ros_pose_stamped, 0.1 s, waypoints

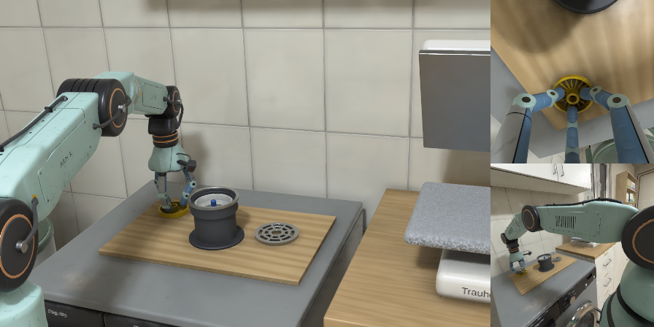R 681 132 38, -1 -1 -100, -59 81 0, 29, tips 0 -23 147, 19 11 146, -19 11 147. Base. Camera -528 -621 681, 85 39 -37, 39 -92 -7
pose: {position: {x: 0.6814, y: 0.1324, z: 0.0384}, orientation: {x: 0.310, y: -0.951, z: 0.003, w: 0.004}}
gripper: {position: 0.0291}
thumb: {thumb_x: 0.0000, thumb_y: -0.0227, thumb_z: 0.1468}
index: {index_x: 0.0194, index_y: 0.0115, index_z: 0.1462}
middle: {middle_x: -0.0194, middle_y: 0.0114, middle_z: 0.1466}
base: {forward: 0.0000, left: 0.0000, turn_left: 0.000}

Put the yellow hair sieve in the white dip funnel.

pose: {position: {x: 0.6804, y: 0.1323, z: 0.0324}, orientation: {x: 0.309, y: -0.951, z: -0.003, w: 0.005}}
gripper: {position: 0.0294}
thumb: {thumb_x: 0.0000, thumb_y: -0.0228, thumb_z: 0.1467}
index: {index_x: 0.0195, index_y: 0.0117, index_z: 0.1462}
middle: {middle_x: -0.0195, middle_y: 0.0116, middle_z: 0.1465}
base: {forward: 0.0002, left: -0.0002, turn_left: 0.000}
